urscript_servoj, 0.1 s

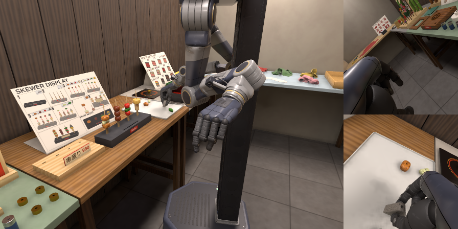R joints 13 -36 12 111 25 -40 -8, 296 -267 45, 9 21 -97, 93 -37 0, 4, tips 15 32 124, 16 58 126, 6 44 65, -10 41 58, -22 41 53. L joints 80 -10 50 119 61 -87 -62, 38 499 212, 20 28 -94, -54 -77 -35, 25, tips 15 -19 124, 15 -75 126, 6 -44 74, -10 -41 66, -21 -39 59. Torso joints 690. Base. Camera 40 967 497, 16 -91 -39, -99 -17 -1
servoj([0.2218, -0.6196, 0.2009, 1.9306, 0.4394, -0.6909, -0.1394]) # right
rq_move(245) # right
set_thumb([0.015, 0.032, 0.124]) # right
set_index([0.016, 0.058, 0.126]) # right
set_middle([0.006, 0.044, 0.065]) # right
set_ring([-0.010, 0.041, 0.058]) # right
set_little([-0.022, 0.041, 0.053]) # right
servoj([1.4008, -0.1793, 0.8734, 2.0715, 1.0720, -1.5249, -1.0804]) # left
rq_move(187) # left
set_thumb([0.015, -0.019, 0.124]) # left
set_index([0.015, -0.075, 0.126]) # left
set_middle([0.006, -0.044, 0.074]) # left
set_ring([-0.010, -0.041, 0.066]) # left
set_little([-0.021, -0.039, 0.059]) # left
set_torso([0.690])
set_base([0.000, 0.000, 0.0000])

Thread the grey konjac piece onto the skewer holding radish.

servoj([0.2666, -0.6138, 0.1163, 2.0294, 0.3272, -0.7757, -0.0490]) # right
rq_move(255) # right
set_thumb([0.017, 0.043, 0.121]) # right
set_index([0.018, 0.047, 0.122]) # right
set_middle([0.006, 0.045, 0.064]) # right
set_ring([-0.011, 0.042, 0.056]) # right
set_little([-0.022, 0.042, 0.051]) # right
rq_move(186) # left
